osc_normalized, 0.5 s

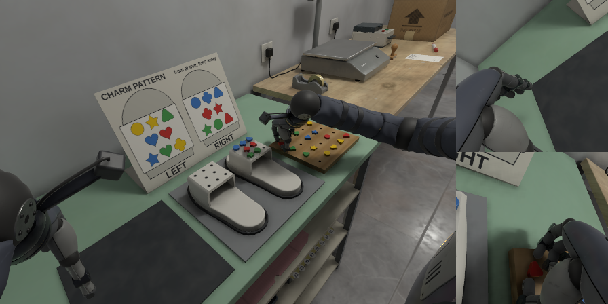R 577 -250 13, 2 -1 -100, 87 -49 2, 17, tips 17 25 106, 17 69 108, 6 43 74, -10 40 66, -22 39 59. L 482 356 174, 0 0 -100, -100 -2 0, 96, tips 15 12 123, 21 -103 125, 4 -106 126, -13 -107 121, -28 -104 102. Camera 158 303 491, 64 -50 -58, -67 -74 -10

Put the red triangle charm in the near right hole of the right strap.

[-0.003, -0.002, -0.008, 0.000, 0.000, 0.000, 0.81, 0.001, 0.034, -0.006, -0.003, -0.025, 0.000, 0.000, 0.000, 0.000, 0.000, 0.000, 0.000, 0.000, 0.000, 0.000, 0.000, 0.000, 0.000, 0.000, 0.000, 0.000, -1.00, 0.000, 0.000, 0.000, 0.000, 0.000, 0.000, 0.000, 0.000, 0.000, 0.000, 0.000, 0.000, 0.000, 0.000, 0.000]
